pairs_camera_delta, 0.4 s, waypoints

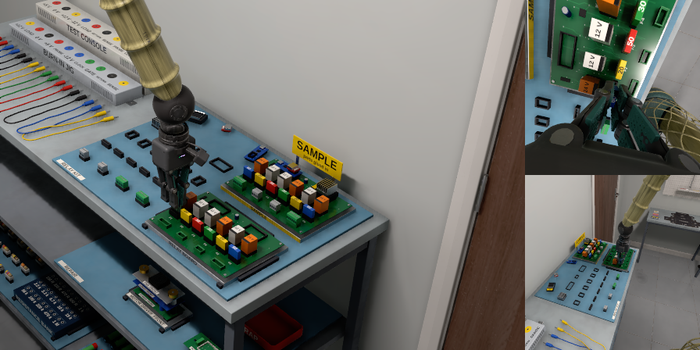R -196 45 1820, -6 83 55, -73 34 -60, 8. Base. Camera 1147, 6 -83 -56

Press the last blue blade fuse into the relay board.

position x=-2 y=+8 z=+6 rotation rx=+0.1 ry=-0.3 rz=-0.2 grip=-8 | base forward=+0 left=+0 turn_left=+0.0
